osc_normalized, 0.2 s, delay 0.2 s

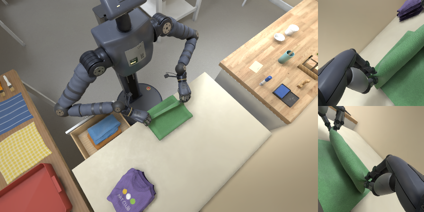R 398 -137 881, 38 25 -89, 74 49 46, 0, tips 17 35 125, 22 52 126, 4 45 124, -13 47 122, -28 49 109. L 436 119 879, 39 -22 -89, -78 44 -45, 0, tips 16 -32 123, 22 -48 125, 4 -45 125, -13 -47 122, -28 -49 109. Base. Camera 659 -293 1839, -29 26 -92, 64 77 2

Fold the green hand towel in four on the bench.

[-0.110, 0.002, -0.087, 0.055, -0.072, -0.047, 1.00, 0.000, 0.000, 0.000, 0.000, 0.000, 0.000, 0.000, 0.000, 0.000, 0.000, 0.000, 0.000, 0.000, 0.000, 0.000, -0.091, -0.003, -0.080, -0.040, -0.072, 0.037, 1.00, 0.000, 0.000, 0.000, 0.000, 0.000, 0.000, 0.000, 0.000, 0.000, 0.000, 0.000, 0.000, 0.000, 0.000, 0.000, 0.000, 0.000, 0.000]
